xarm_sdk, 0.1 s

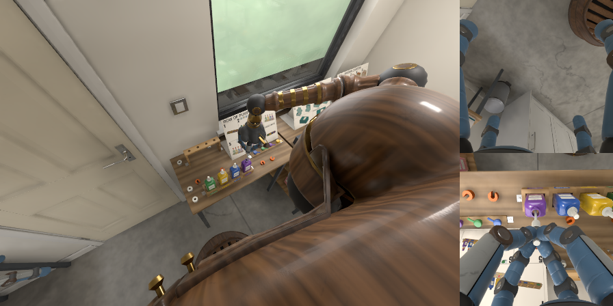R 438 -410 1064, -2 2 -100, 77 64 0, 6, tips 0 -12 180, 13 0 180, 0 13 180, -13 0 179. L 366 515 1194, 0 0 -100, 0 -100 0, 195, tips 0 110 179, 110 0 179, 0 -110 179, -110 0 179. Base. Head -35 55. Camera 93 -41 1735, 47 -33 -82, -57 -82 0
right.set_servo_cartesian([438.4, -409.5, 1063.8, -180.0, -1.4, 129.6])
right.set_gripper_position(25)
right.move_thumb(0.0, -12.0, 179.8)
right.move_index(12.6, 0.4, 179.9)
right.move_middle(-0.1, 13.4, 179.9)
right.move_ring(-13.4, 0.1, 179.0)
left.set_servo_cartesian([365.8, 514.6, 1193.7, 179.9, 0.1, 0.0])
left.set_gripper_position(850)
left.move_thumb(0.0, 109.8, 178.8)
left.move_index(109.8, 0.0, 178.8)
left.move_middle(0.0, -109.8, 178.8)
left.move_ring(-109.8, 0.0, 178.8)
base.move(0.0, 0.0, 0.0)
head.move(-34.8, 55.2)

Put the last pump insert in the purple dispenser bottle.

right.set_servo_cartesian([438.2, -409.6, 1027.3, -180.1, -1.2, 129.5])
right.set_gripper_position(0)
right.move_thumb(0.0, -3.8, 175.4)
right.move_index(-0.4, -0.7, 172.9)
right.move_middle(0.9, 0.4, 172.9)
right.move_ring(-3.4, 0.1, 174.0)
left.set_servo_cartesian([365.7, 514.6, 1193.8, 179.9, 0.0, 0.0])
base.move(0.1, -0.1, 0.0)
